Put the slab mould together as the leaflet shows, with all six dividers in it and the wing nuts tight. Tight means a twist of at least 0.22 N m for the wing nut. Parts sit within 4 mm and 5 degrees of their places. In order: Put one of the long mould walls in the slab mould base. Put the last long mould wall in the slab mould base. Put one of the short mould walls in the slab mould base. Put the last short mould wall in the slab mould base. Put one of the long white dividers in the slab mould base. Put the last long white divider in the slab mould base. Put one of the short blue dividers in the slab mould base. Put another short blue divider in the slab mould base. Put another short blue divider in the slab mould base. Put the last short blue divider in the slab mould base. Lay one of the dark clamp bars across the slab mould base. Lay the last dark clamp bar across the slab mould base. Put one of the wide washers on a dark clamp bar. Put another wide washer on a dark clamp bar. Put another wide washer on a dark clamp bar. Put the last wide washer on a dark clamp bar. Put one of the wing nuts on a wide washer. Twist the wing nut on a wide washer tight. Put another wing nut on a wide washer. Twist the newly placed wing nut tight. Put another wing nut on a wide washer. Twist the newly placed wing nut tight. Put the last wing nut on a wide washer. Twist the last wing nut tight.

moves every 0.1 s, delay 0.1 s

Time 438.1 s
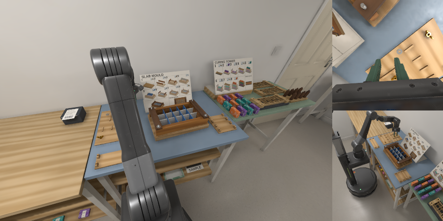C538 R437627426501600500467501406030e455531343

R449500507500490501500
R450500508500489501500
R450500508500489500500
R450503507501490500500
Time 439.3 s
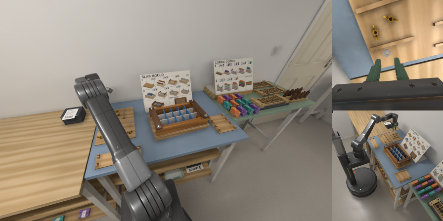C538 R380644435501600500508500400030e423564356

R502503499
hold
hold
hold
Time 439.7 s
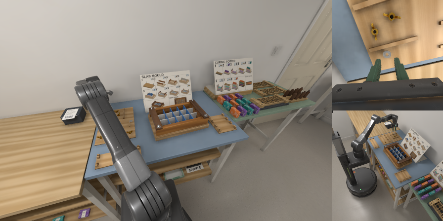C538 R380647436500600500508500400030e423565357

hold
hold
R503499500
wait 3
R501505499
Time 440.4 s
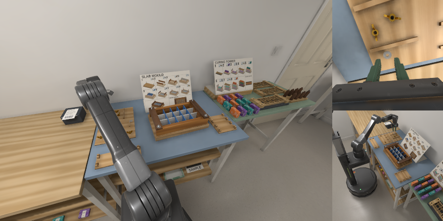C538 R380647436500600500508500400030e423565357

R501511500
R501517500
R502519500
R502515499
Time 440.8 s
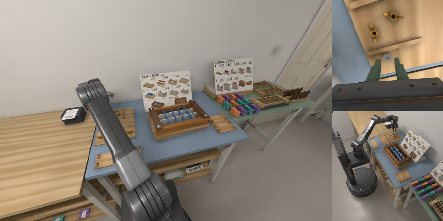C538 R380653436500600500508500400030e422567358

R501509499
R501506499
R501505499
R501502500
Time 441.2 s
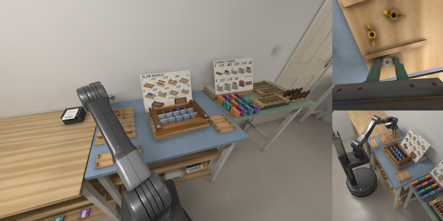C538 R381658436500600500508500400030e422568358

hold
hold
R501500499500500500497
hold
hold
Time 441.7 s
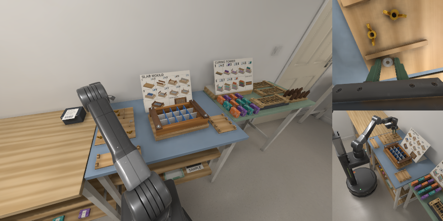C538 R380658436500600500508500400030e422569359

R501500499500500500497
hold
R501500499500500500497
hold
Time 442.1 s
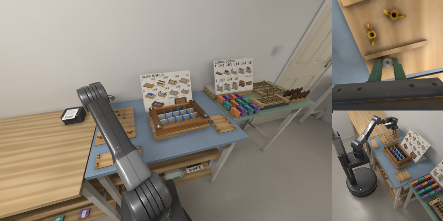C538 R380658436500600500508500400022e422569359

hold
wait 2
R501494500500500500497
R502486500500500500508
R503477499
